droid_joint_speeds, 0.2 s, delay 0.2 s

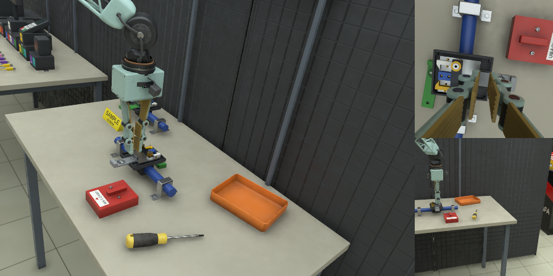R joints 33 54 70 -1 56 58, 839 -525 123, -1 -1 -100, -100 1 1, 16. Torso joints 157. Base. Camera 367 -1287 651, 63 62 -47, 75 -65 16

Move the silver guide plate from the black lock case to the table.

[-0.01, -0.01, 0.01, 0.00, -0.01, 0.01, 0.91, 0.000, 0.000, 0.000, 0.00]
